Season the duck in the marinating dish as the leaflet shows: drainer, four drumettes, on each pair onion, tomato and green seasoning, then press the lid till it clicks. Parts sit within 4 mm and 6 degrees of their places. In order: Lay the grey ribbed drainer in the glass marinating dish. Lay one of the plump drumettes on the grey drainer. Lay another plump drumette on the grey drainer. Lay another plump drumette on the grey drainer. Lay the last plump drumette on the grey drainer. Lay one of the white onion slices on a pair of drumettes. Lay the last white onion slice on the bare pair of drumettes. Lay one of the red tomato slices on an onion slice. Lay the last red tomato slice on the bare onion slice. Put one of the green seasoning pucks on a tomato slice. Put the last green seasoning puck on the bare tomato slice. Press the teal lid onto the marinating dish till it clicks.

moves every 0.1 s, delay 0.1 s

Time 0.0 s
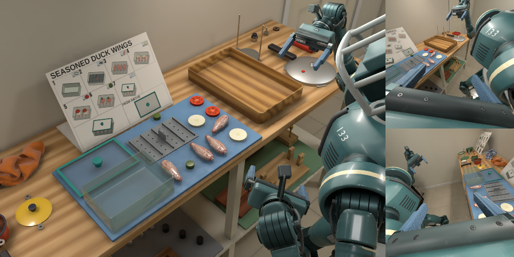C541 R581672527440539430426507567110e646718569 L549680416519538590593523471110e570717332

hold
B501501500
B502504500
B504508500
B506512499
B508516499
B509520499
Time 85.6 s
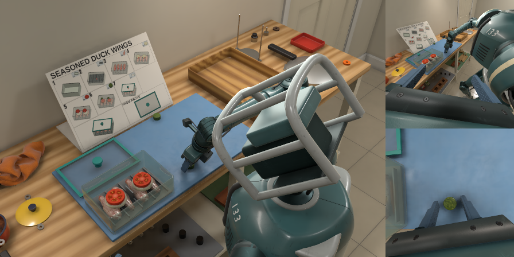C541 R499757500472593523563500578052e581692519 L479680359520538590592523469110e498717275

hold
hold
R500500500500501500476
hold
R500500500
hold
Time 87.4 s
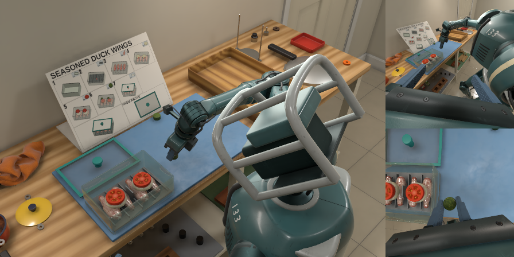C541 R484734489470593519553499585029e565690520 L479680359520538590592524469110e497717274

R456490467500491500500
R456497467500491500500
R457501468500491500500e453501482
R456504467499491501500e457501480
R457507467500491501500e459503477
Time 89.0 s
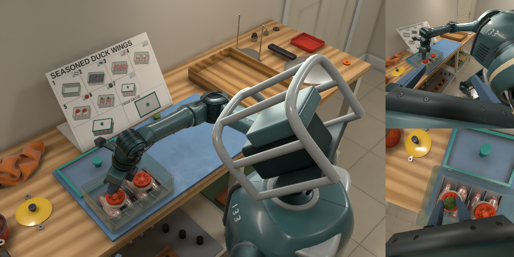C541 R442737458466593511530499596029e518694501 L479680359520538590592523469110e498717274

R501516499
R501512500
R500507500
hold
R500500500
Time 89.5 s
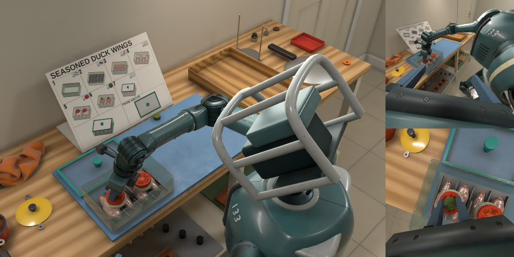C541 R442743458466593511529499596029e519697500 L479680359520538590592523469110e498717274

hold
R500500500500500500510
R500500500
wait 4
R500492500
R501483501
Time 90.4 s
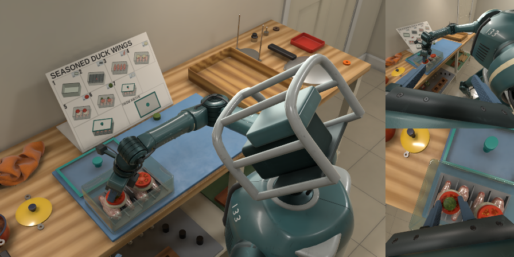C541 R442743458466593511529499596039e519697500 L479680359520538590592523469110e498717274

R502472509
R505469520500501500513
R508477536500504501500
R512491548500507501500
R513498556500509501500
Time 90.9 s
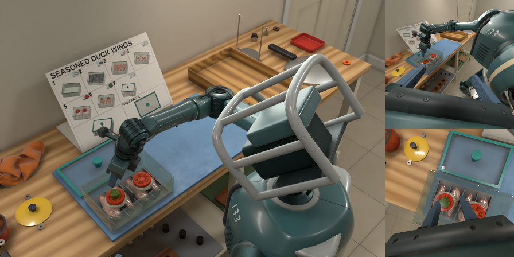C541 R444732466466593512531499595049e523691505 L479680359520538590592523469110e498717274

R514500557501509502500
R514500557501510502500
R514500557501510502500
R513500556501510502500
R513500557501510502500
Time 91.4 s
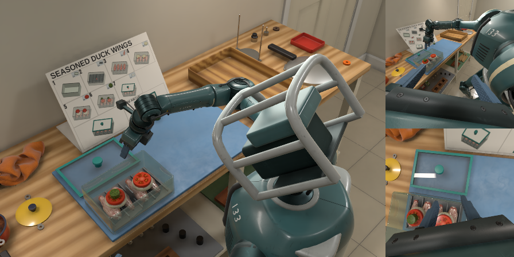C541 R452731495465592518546500589052e539691514 L479680359520538590592523469110e498717275

R513500556501510501500
R514500557502510501500
R514503555502509501500
R514506557502510502500
R513511555501510502500
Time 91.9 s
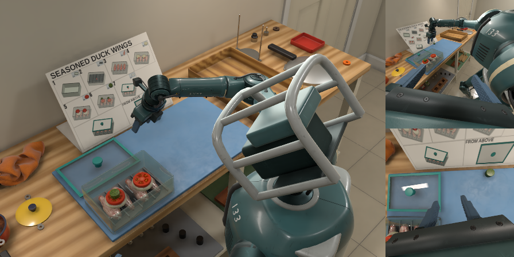C541 R459732524467591526561499579052e551690518 L479680359520538590592523469110e498717274

R513517553501510502500e511501502
R513521552502510501500e508502501
R513522552502509501500e506504500
R512520546501506501500e502505500
R509517538501503501500
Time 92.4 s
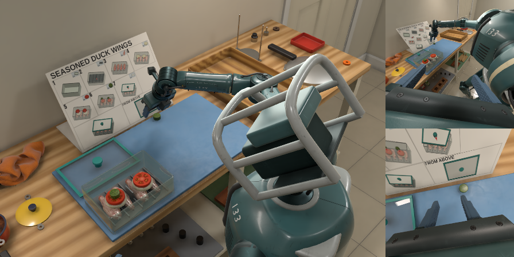C541 R466740552470589534574499567052e556692519 L479680359520538590592523469110e498717275

R505510523
hold
R500499500
hold
R500503500500501500500
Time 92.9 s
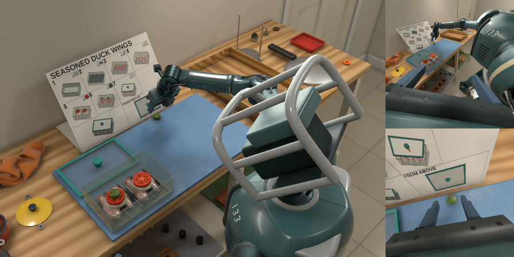C541 R469745562470589535576499565052e556693519 L479680359520538590592524469110e497717274

R499515502
R498527505501501500500
R498531506
R497524504
R499514502
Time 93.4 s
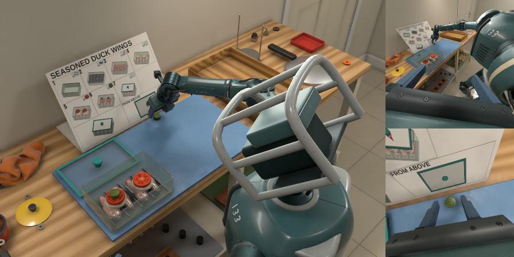C541 R468754564471588536576499564052e554696518 L479680359520538590592523469110e497717274

hold
R500501500
hold
R500500500500500500476
hold
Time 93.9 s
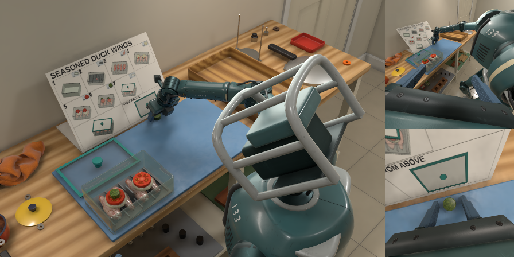C541 R468757565471588536576499564052e553697517 L479680359520538590592523469110e497717274

hold
hold
hold
hold
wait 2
R499488488
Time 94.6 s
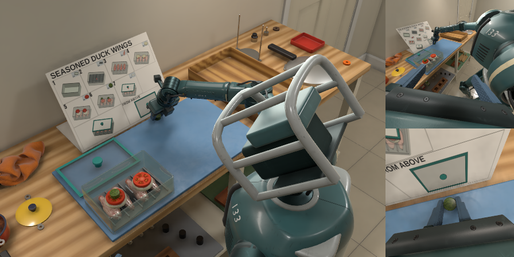C541 R468757565471588536576499564029e553697517 L479680359520538590592523469110e497717274

R498475475500499500500
R497465464500497500500
R497464459500494499500
R497466455499492499500
R496469452499492500500
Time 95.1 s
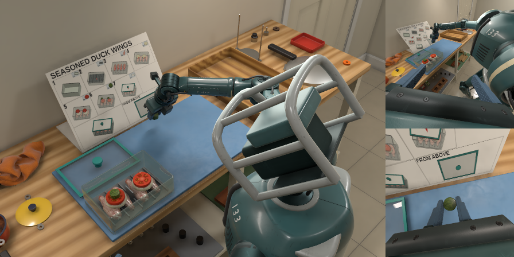C541 R466743549469588535573498569029e558693519 L479680359520538590592523469110e497717274

R496474449499492500500
R496478447500491500500
R496483445500491500500e495494500
R496487443499491500500e491495499
R495492443499491500500
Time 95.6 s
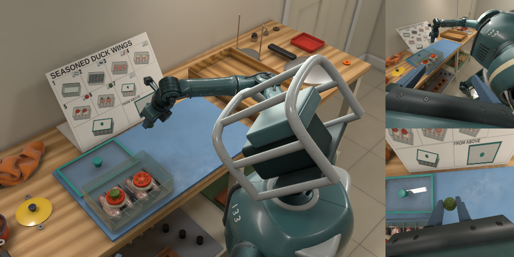C541 R464731522464588529561499579029e559690520 L479680359520538590592523469110e497717274

R496496444500492500500
R496500442500492499500
R496502442499492499500
R496505442499492500500
R496508445500493500500
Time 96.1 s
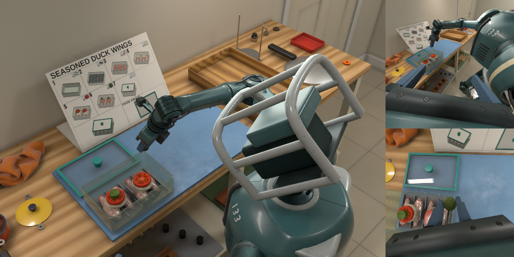C541 R462730492460589523549499587029e550691518 L479680359520538590592523469110e498717274

R497514455500495500500e477507491
R497518467e482507492
R499514482
hold
hold
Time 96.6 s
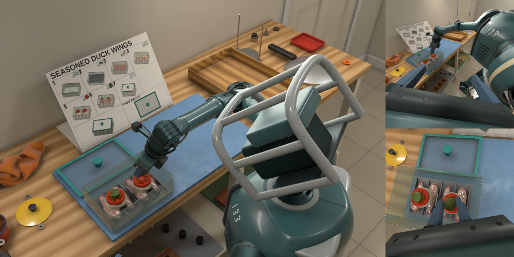C541 R461737475459589521544499590029e539695514 L479680359520538590592523469110e497717274

hold
hold
R500508500
R500515500
R500517500
R500512500
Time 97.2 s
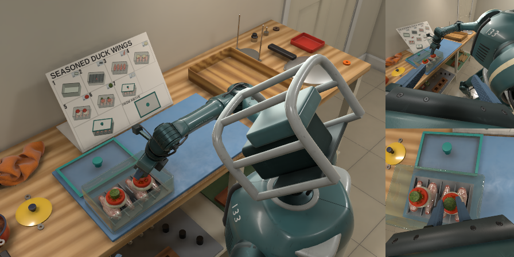C541 R461740475459589521544499590029e540696513 L479680359520538590592524469110e497717274

R500507500
hold
hold
hold
R500499500500501500510
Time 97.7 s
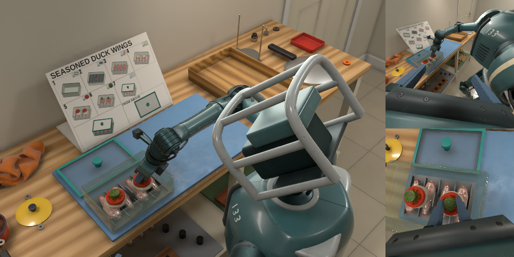C541 R461743475459589521544499590029e540698513 L479680359520538590592523469110e497717274

hold
R500500500500500500500
hold
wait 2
R497493502
R493486505
